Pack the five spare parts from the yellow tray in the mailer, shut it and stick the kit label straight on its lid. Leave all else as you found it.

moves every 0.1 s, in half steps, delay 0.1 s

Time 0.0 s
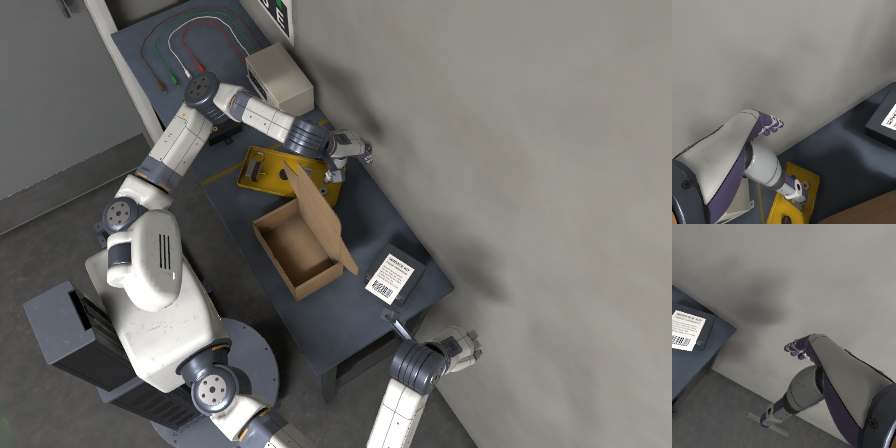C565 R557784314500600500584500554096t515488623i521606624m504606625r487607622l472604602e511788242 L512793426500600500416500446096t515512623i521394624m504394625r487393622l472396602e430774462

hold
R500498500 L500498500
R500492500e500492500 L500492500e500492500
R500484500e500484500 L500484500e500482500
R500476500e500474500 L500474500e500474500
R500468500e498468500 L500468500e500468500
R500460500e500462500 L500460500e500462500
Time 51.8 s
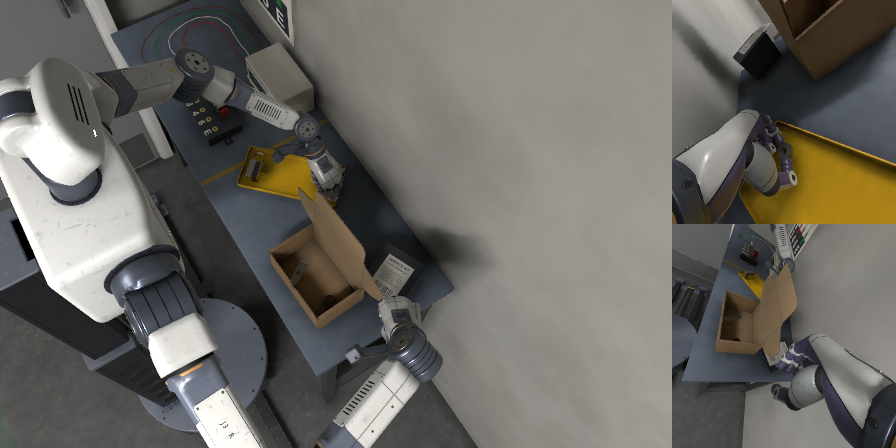C565 R531789328500600500491500600024t515527624i521566625m505566625r488567622l473569609e480740246 L497857445500600500436500577012t517473606i518436607m506457574r490460566l478461559e418761468

Lt501494498i501505498
Li501506498m500500497r500500497l501499497
Lt500495498m500500497r500500497
Lm500500497l500500498
Lt500495498m500500497r500500497l500500498
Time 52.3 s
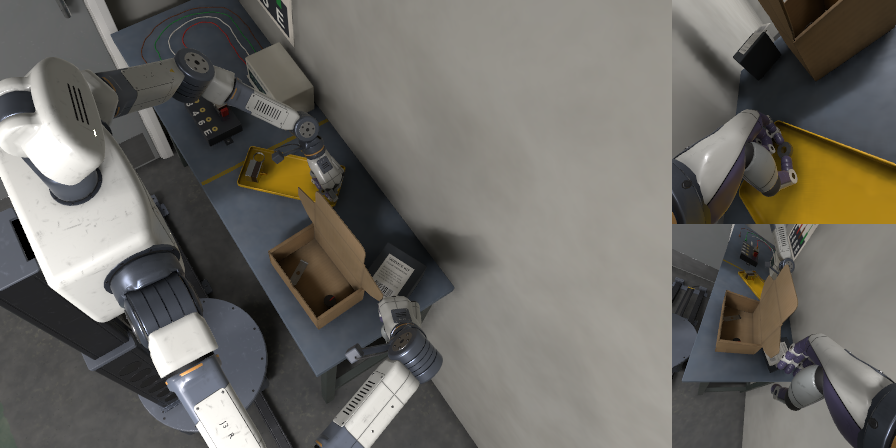C565 R531789328500600500491500600024t515527624i521566625m505566625r488567622l473569609e480740246 L497857445500600500436500577010t518471606i518436607m506457569r490460561l479460556e418761468

Lm500500497l500500498
Lm500500497r500499497l500499498
L500494500
L500486500m500499498r500499498l500499498
L500474500
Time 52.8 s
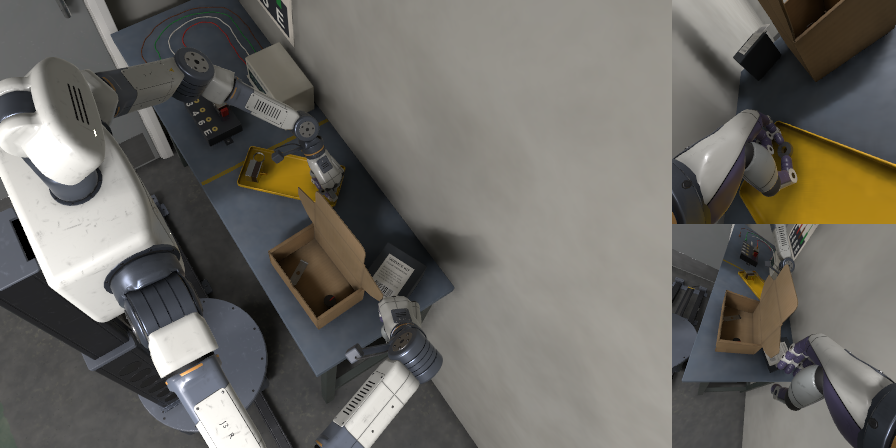C565 R531789328500600500491500600024t515527624i521566625m505566625r488567622l473569609e480740246 L497855445500600500436500577010t518471606i518436608m506456564r490459558l478459552e418761469

L498464499
L490442498i501507497m500499499r500499499l500499499
L475426492500502500500e480436550
L447432483500504500500
L419452471499506502500t499496498r499499499
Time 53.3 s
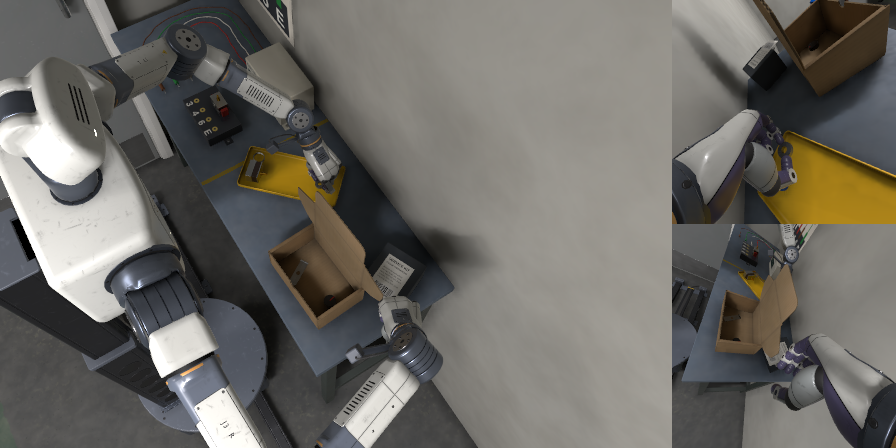C565 R531789328500600500491500600024t515527624i521566625m505566625r488567622l473569609e480740246 L492842443501600500437500578010t518471606i518436607m506455563r490458556l478458551e413748480

L402472464499506502500
L399482463500508500500e451460534
L397488456500508500500e461460527
L405488448499508502500e475460520
L420486431499508502500e487478510
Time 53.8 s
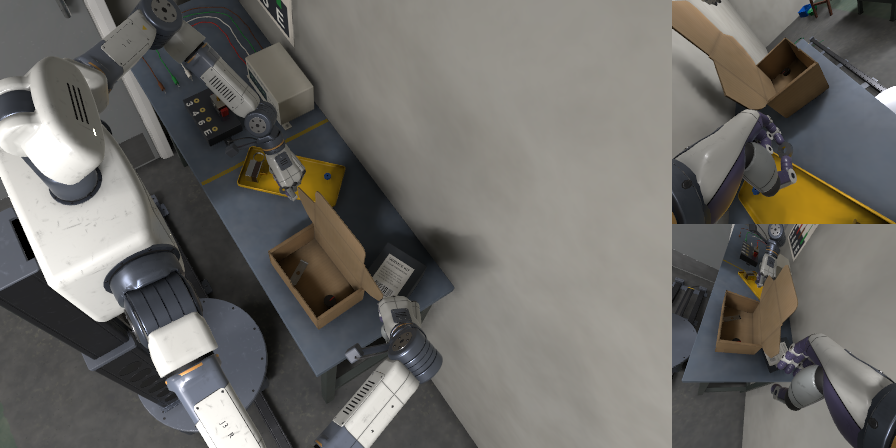C565 R531789328500600500491500600024t515527624i521566625m505566625r488567622l473569609e480740246 L466836432501600500442500582010t517471606i518436607m506455563r490458556l478458551e402737488

L444486415499508502500e493506501
L480486401499508502500e513530488
L512484397499508502500
L536482396500506500500
L547484400498506499500
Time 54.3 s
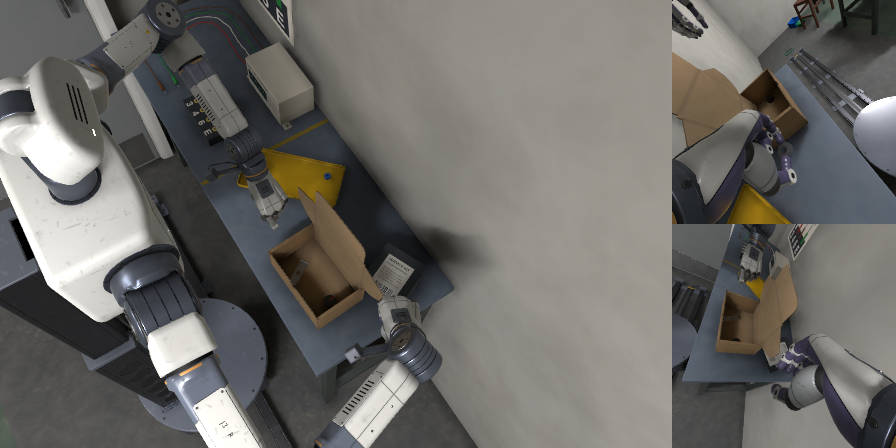C565 R531789328500600500491500600024t515527624i521566625m505566625r488567622l473569609e480740246 L462832408500600500448500585010t517471606i518436607m506455563r490458556l478458551e408743484

L555484403498506499500
L556482406500506500500
L558480407500504500500
L559482409500504500500e576510436
L560482410500504500500e576504430
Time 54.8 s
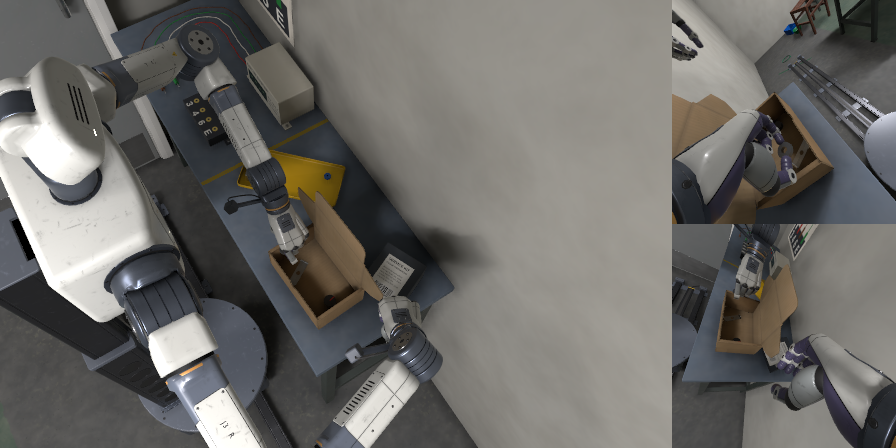C565 R531789328500600500491500600024t515527624i521566625m505566625r488567622l473569609e480740246 L477828383499600500452500588010t517471606i518436607m506455563r490458556l478458551e427748470

L560484410501506498500e571502427
L555496419e557508428
L545510432498504499500
L527522459
L511526483
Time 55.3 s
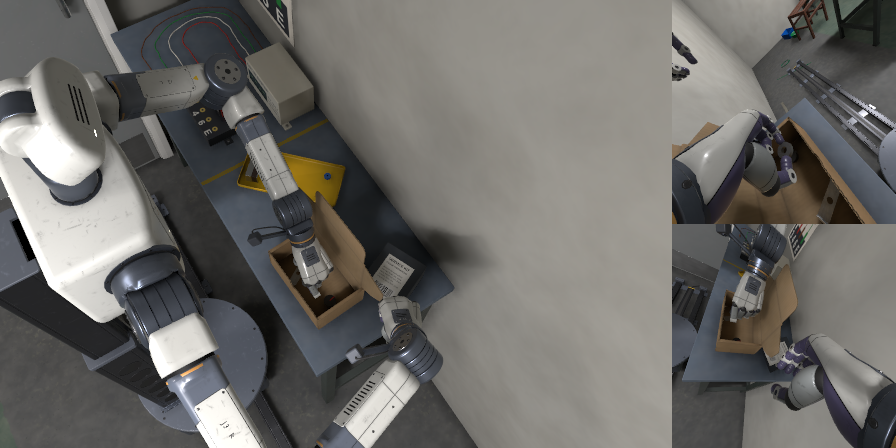C565 R531789328500600500491500600024t515527624i521566625m505566625r488567622l473569609e480740246 L489828364499600499455500589010t517471606i518436607m506455563r490458556l478458551e441751452

L503518499501500498500
hold
hold
hold
L500512500
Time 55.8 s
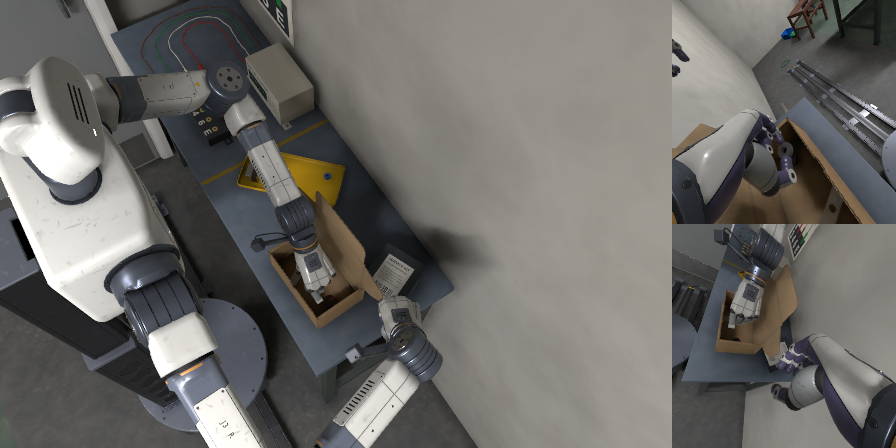C565 R531789328500600500491500600024t515527624i521566625m505566625r488567622l473569609e480740246 L490831364500600500455500589010t517471606i518436607m506455563r490458556l478458551e441752451

L499526502
L497550501
L500568500
L500582500
L500580500e493538469
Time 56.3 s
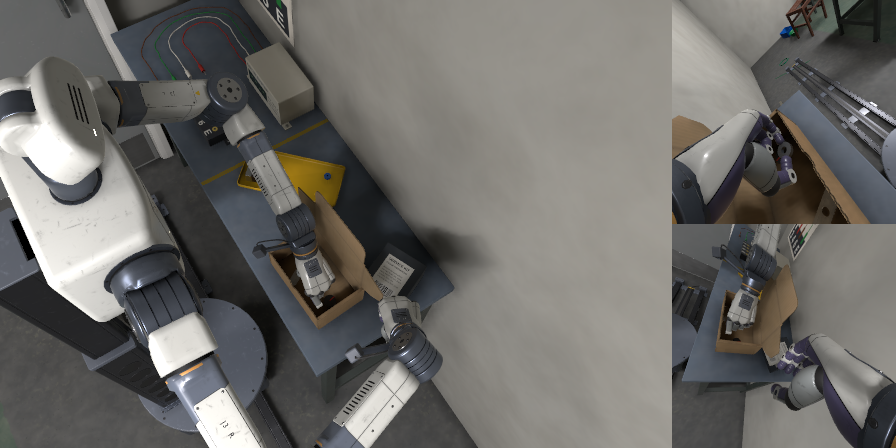C565 R531789328500600500491500600024t515527624i521566625m505566625r488567622l473569609e480740246 L490844364500600500455500589010t517471606i518436607m506455563r490458556l478458551e439760447

L500566500e494530472
L500548500e496522479
L500534500
L500524500
L502512501
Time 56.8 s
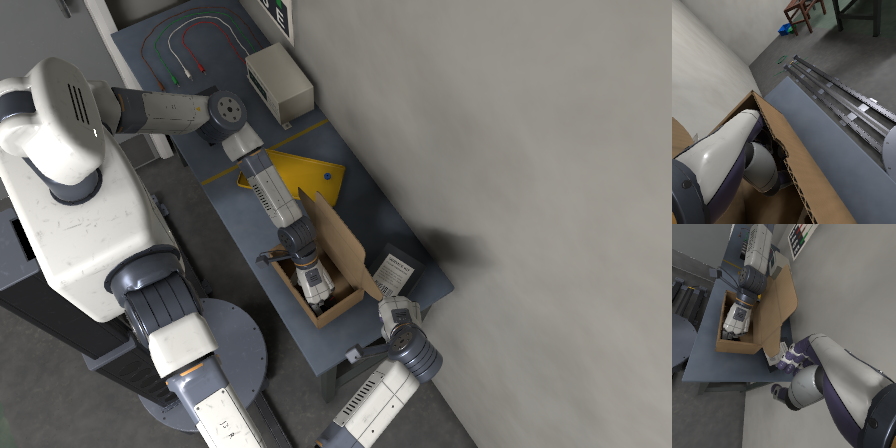C565 R531789328500600500491500600024t515527624i521566625m505566625r488567622l473569609e480740246 L490857364500600500455500589010t517471606i518436607m506455563r490458556l478458551e438766442

hold
hold
hold
Lt500498499i501504499
Lt500500499i500501500
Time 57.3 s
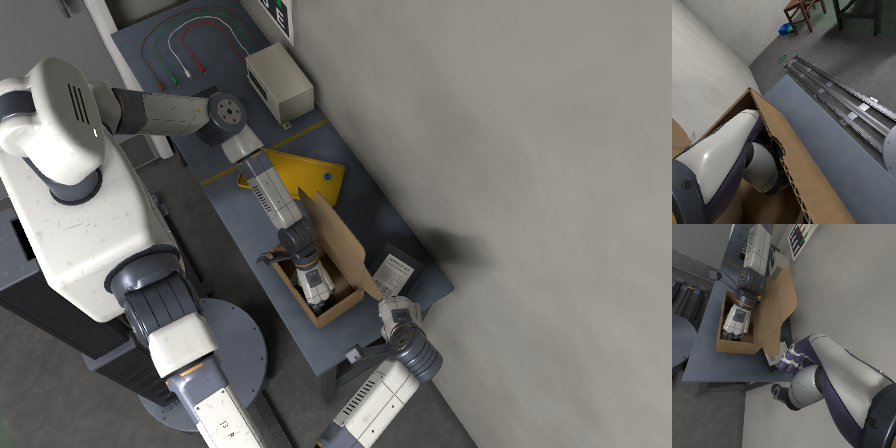C565 R531789328500600500491500600024t515527624i521566625m505566625r488567622l473569609e480740246 L490857364500600500455500589010t517471606i518436608m506455563r490458556l478458551e438766441

Lt500502500i500498500
Lt499505501i499496499
Li499496499
Lt500503500m500500501r500500501l500500501
Lm500501505r500500503l501502503
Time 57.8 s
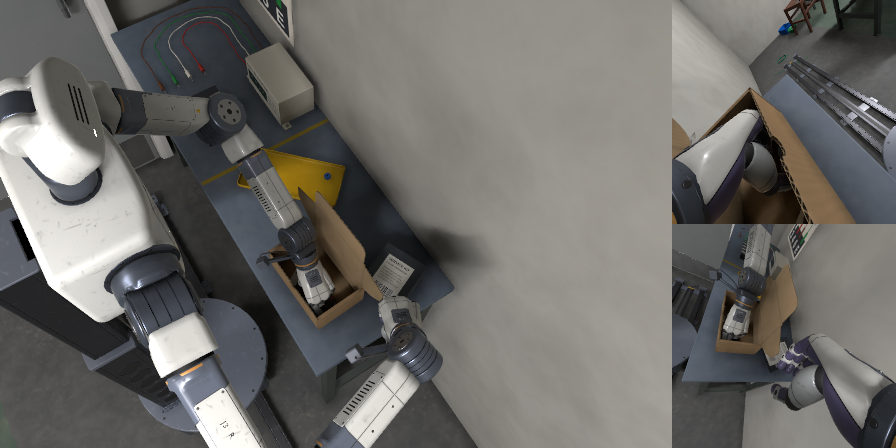C565 R531789328500600500491500600024t515527624i521566625m505566625r488567622l473569609e480740246 L490857364500600500455500589018t517476607i517431607m506455563r490458556l478458551e438766441

Lm500500506r500501504l501503504
Lm500500506r500502507l500501504
Lm500500505r500500504l500500502
L500494500m500501505r500500503l500500502
L500484500r500500502
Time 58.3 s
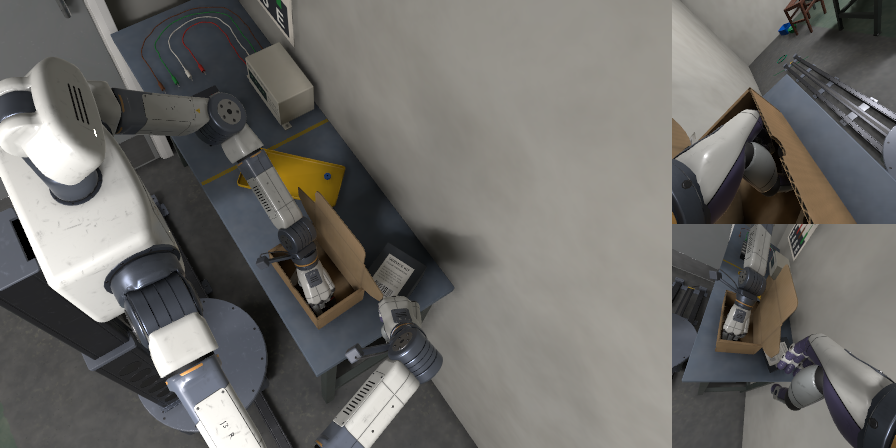C565 R531789328500600500491500600024t515527624i521566625m505566625r488567622l473569609e480740246 L490857364500600500455500589018t517476606i517431607m506456572r490459563l478460556e438766441

L500464500r500501503l501500502
L500440500r500500502
L499418502r500500501l501500502
L500402500r500500501e513446538
L495394507500496500500e509442542
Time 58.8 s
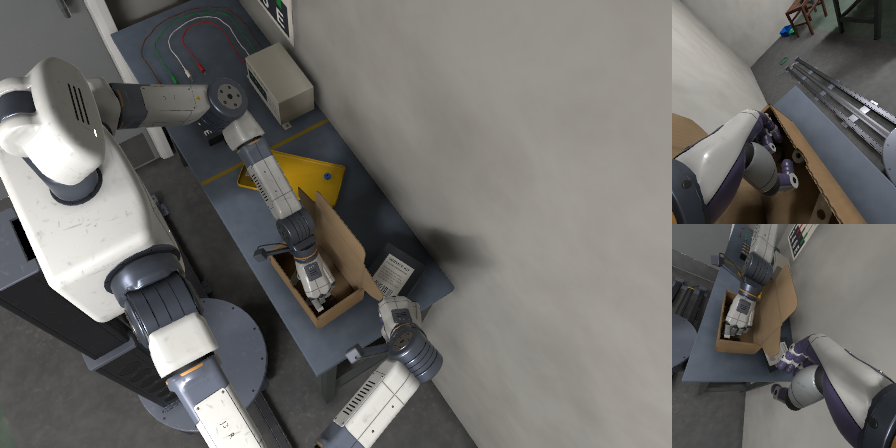C565 R531789328500600500491500600024t515527624i521566625m505566625r488567622l473569609e480740246 L490840364500600500455500589017t517476606i517431607m506456574r490459566l479460559e440757449

Re499506502 L488396514500492500500l500501501e499446549
L470426535499484502500
L452468560499474502500
L438500578499464502500
L431514584500460500500
